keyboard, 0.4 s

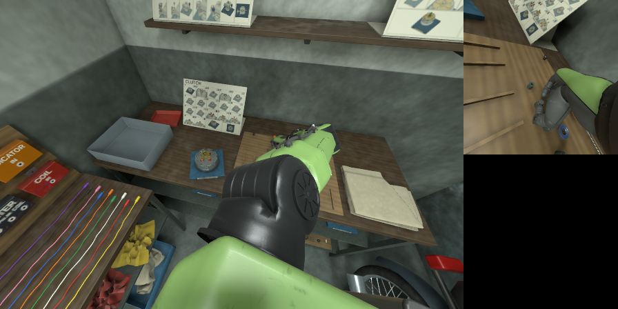R 270 730 598, 0 100 -1, -47 0 88, 11, tips 17 29 106, 18 66 108, 6 44 74, -10 40 66. Base. Head -66 52. Camera 752, 0 79 61, 100 0 0

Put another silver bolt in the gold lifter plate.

> x8 thumb 0 1 0 index 0 -5 0
